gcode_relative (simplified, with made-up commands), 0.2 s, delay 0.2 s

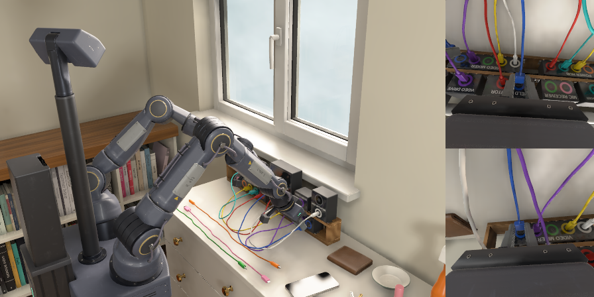R 627 -243 51, 54 0 -84, 0 100 0, 20. L 629 -68 116, 54 0 -84, -1 100 0, 20. Base. Camera -312 -1281 927, 48 79 -39, 84 -54 -4

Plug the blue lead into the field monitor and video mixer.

T1 G91 G1 X5.1 Y0.2 Z1.5 A0.2 B-0.6 C0.0 S0.0
T2 G91 G1 X5.3 Y-0.1 Z0.8 A-0.2 B-0.3 C0.0 S0.0
